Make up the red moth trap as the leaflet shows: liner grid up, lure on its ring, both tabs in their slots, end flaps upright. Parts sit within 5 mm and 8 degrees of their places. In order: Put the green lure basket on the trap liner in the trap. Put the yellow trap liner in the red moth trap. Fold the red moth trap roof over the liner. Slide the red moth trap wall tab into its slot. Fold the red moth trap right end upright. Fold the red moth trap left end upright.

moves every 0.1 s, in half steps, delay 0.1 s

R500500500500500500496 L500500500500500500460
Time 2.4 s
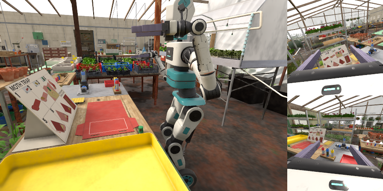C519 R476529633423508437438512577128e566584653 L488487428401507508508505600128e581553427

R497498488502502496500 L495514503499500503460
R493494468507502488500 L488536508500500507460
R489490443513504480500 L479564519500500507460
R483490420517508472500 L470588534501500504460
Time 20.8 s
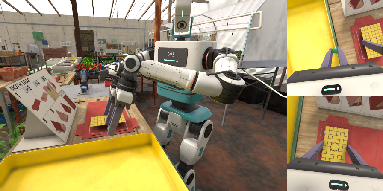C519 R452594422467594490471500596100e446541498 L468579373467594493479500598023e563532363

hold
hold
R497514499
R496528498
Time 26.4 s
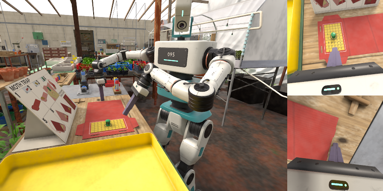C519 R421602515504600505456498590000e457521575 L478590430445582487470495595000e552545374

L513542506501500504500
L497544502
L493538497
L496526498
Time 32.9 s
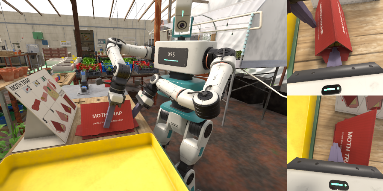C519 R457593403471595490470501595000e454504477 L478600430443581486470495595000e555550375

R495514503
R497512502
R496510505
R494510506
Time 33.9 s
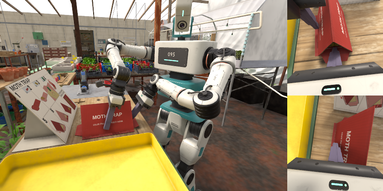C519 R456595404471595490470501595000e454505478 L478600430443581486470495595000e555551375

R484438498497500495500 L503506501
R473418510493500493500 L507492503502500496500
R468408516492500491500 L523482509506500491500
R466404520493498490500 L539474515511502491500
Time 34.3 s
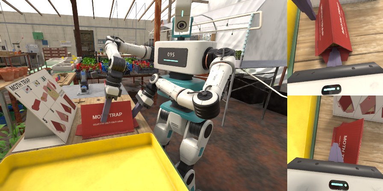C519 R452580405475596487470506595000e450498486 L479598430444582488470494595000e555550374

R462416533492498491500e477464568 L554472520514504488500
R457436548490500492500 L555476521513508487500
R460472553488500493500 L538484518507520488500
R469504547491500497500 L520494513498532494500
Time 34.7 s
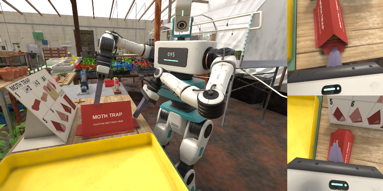C519 R443564413481596479470514594000e444493503 L490593434451587498474488596000e559547371

R483524528496500498500 L508500509496536498500
R496532508 L504504507494538499500
R500532500 L501504504493538500500
R500526500 L499502506493536500500
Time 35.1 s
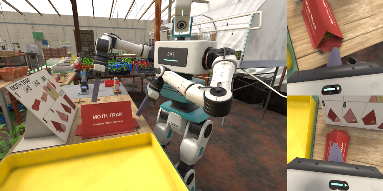C519 R440568418483596476470518594000e442496508 L492593436454588508501492600000e562544367

R501522502 L501504504493536500500
R504522502 L499504503493538500500
L499504503493538500500
L501504504493536500500e502480492
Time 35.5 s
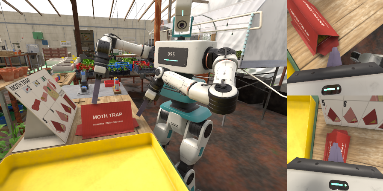C519 R440568418482595475470519594000e442496508 L492593437457589515529498596000e564541365

L501502504493536500500
L501502504494538499500
L499504503494538499500
L501504502493536500500
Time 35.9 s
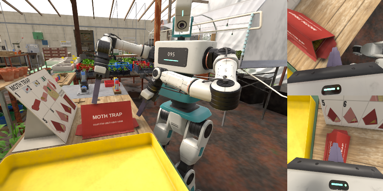C519 R440568418482595475470519594000e442496508 L493594439463590522555502584000e564537364

L502504503493536500500
L502504503493538500500
L501504504493538500500
L501502504493538500500
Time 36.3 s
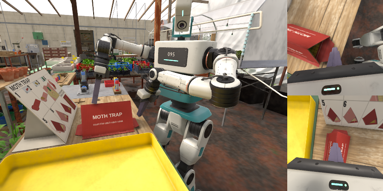C519 R440568418482595475470519594000e442496508 L493595440470592527578507562000e562534364

L501502502493536500500
L503504501493536500500
L502504503494534499500
L501502502496530501500
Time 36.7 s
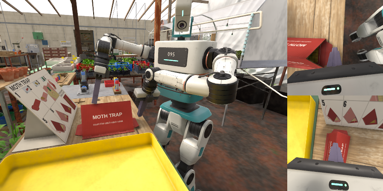C519 R440568418482595475470519594000e442496508 L494595440477593529591510541000e559533365

L500502500497518499500
hold
hold
L499500498500500500500
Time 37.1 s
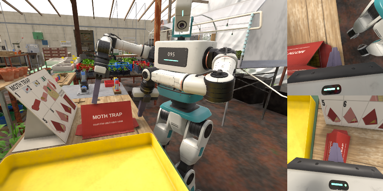C519 R440568418482595475470519594000e442496508 L494595441481593530595510530000e558532365

hold
L499508498502502496500
L496522498504502488500
L493530497505502485500
L494526499502502489500
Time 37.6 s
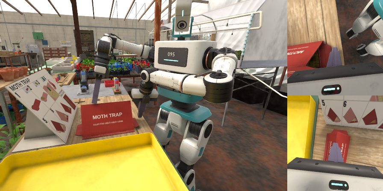C519 R440568418482595475470519594000e442496508 L494598440486594532596504529000e556534367

L495518496501500494500
L489510495
L485504495
L480504494
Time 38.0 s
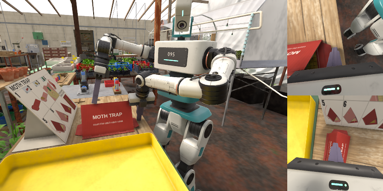C519 R440568418482595475470519594000e442496508 L492601440490594533596500529000e555535368

L481498493
L484490494
L481482493499498506500
L477478491498498511500
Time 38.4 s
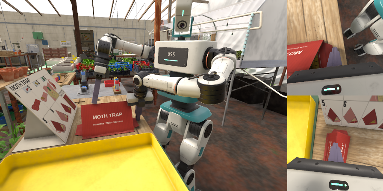C519 R440568417481595475470519594000e442496508 L491600440491594533596499529000e554534369

R505524504 L472476490495500518500
L465478487493500529500
L460484486490498535500e519486485
L458494487489498538500
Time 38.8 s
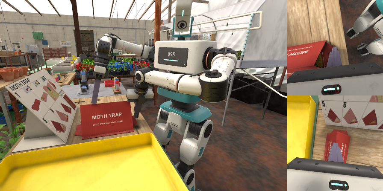C519 R439568417481595475470519594000e442496508 L488595439479593530595512528000e556531366

L460506486489498538500
L468508492490500535500
L472510494491500530500
L473514496492500524500
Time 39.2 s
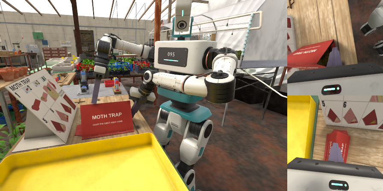C519 R440568417481595475470519594000e442496508 L481596437455587522588539526000e560534365

L476514497495500518500
L479512497499500510500
L479508497501500504500
L478508495499500503500
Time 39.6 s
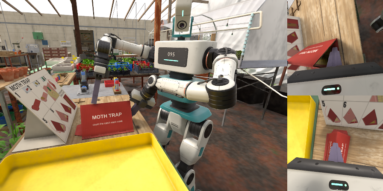C519 R440568417481595475470519594000e442496508 L477598436446582519583549525000e561538366

L478506495
L482506495499500503500
hold
hold
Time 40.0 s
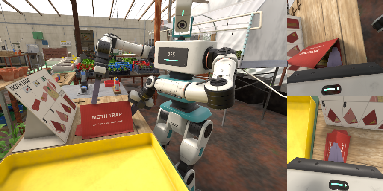C519 R440568417481595475470519594000e442496508 L475599436446582519583550525000e560538366

hold
hold
hold
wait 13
L501500497
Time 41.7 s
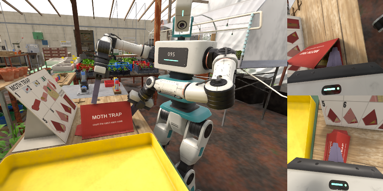C519 R440568417481595475470519594000e442496508 L475599436445582519583550525000e560538366

L511494502502500499500
L524488503501500494500
L533484507503500491500
L533480507503500491500
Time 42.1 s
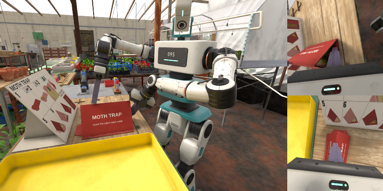C519 R440568417481595475470519594000e442496508 L479596437448583520585547525000e562536365

L538480506502500489500
L542480509504500488500
L543480510504500488500
L540482510503500491500
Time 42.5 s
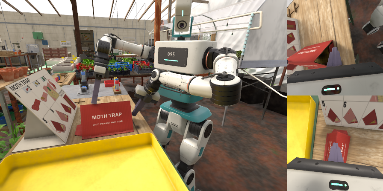C519 R440568417481595475470519594000e442496508 L488592439455586522588539527000e563533363

L537484509502500492500e504478492
L526488507503500493500e501482497
hold
L500500500
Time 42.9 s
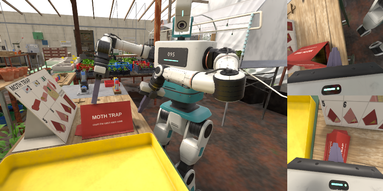C519 R440568417481595475470519594000e442496508 L494589440459588524590535527000e564530362

hold
hold
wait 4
L499480496500500493500
R509524506 L501454490501500487500
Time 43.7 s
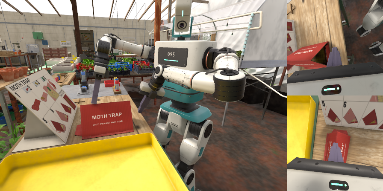C519 R440568417481595475470519594000e442496508 L494587440460589524590533527000e563528362

R523524509 L503430486502498482500
R538522513 L505416482502498477500
R543522517 L502412482502500477500
R539520515 L496422483503500479500
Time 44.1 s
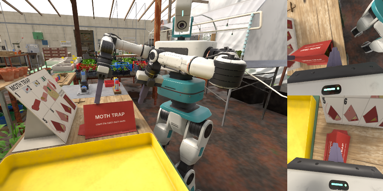C519 R445568419481595475470519593000e442495509 L495570436474593525594519529000e560517363

R524504511 L487448487505500485500
R505488504503496498500 L478470488502500492500
R487480494499484503500 L472486487499500496500
R475480490496468508500e498496518 L469494489
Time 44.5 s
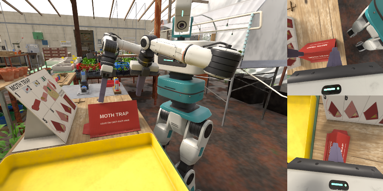C519 R446566420482595475465518592000e442494510 L490562433482595526595511529000e556512365

R470488487494456509500 L467500490
R466492484492450510500 L468502488500498500500
R466496484492448510500 L466504489
R467496486492448513500 L467504490
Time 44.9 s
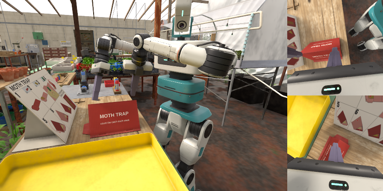C519 R439564416487592464434519572000e441497515 L483561431482595526595510529000e553512367

R468496488492448513500 L467504490
R468496488492448513500 L467504490
R468496488492448513500 L466504489
R470496487493446512500 L467504490
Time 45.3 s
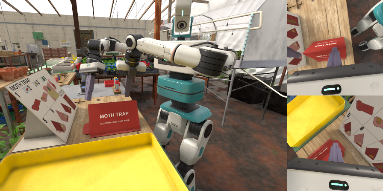C519 R432563414494589455410515540000e439502519 L476562429482595526595510529000e549513369

R468498488493446512500 L469504489
R468498488492448513500 L467504490
R471496488492448513500 L466504489
R471500488492448513500 L467504490
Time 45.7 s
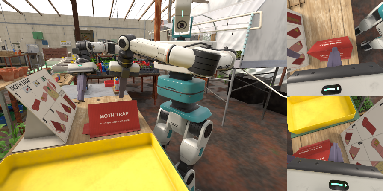C519 R425562411506586450400508501000e438507518 L469563427482595526595510529000e545513372

R472520487492450510500 L469510489
R477544487494456509500 L471518493
R485572488496474508500 L482526495
R494590492498490504500e501538487 L494530499
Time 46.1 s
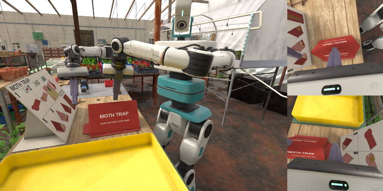C519 R420571408516585449404501471000e439515512 L463567425482595526595510529000e542515375

R499596491e503536491 L500528500
R501594490 L500522500
R500580493 L498518497
R500560493 L496518498
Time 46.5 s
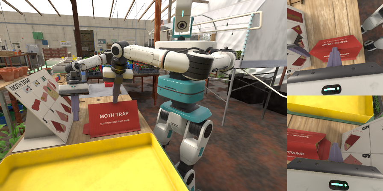C519 R421591407517584449405501470000e439524509 L463569425481594527595511529000e543517375

R498532497
hold
R497502499
hold
hold
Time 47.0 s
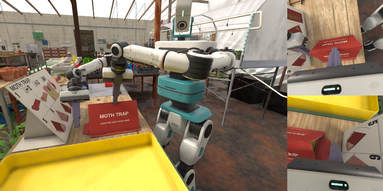C519 R421595406516584449405500470000e440526508 L463569425482594527595510529000e542517375

hold
hold
R496502498
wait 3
R503516501
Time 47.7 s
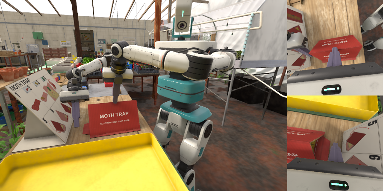C519 R421595406516584449405500470000e440526508 L463569425482594527595510529000e542517375

R508528502501500502500
R507528503
R504522502
R505516504
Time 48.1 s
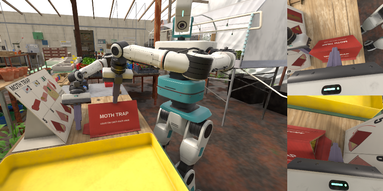C519 R423600407516585449405500470000e440528509 L463569425482594527595510529000e542517375

R509510503
R512506504
R514504503
R511498502
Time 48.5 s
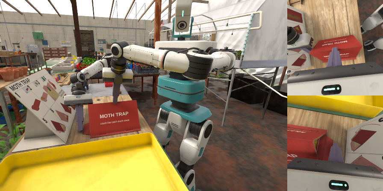C519 R424600407515585449404499471000e440527510 L463569425482595527595510529000e542517375

R512490504
R517484503503498493500 L495518496
R520482506506498487500
R526482507507498478500
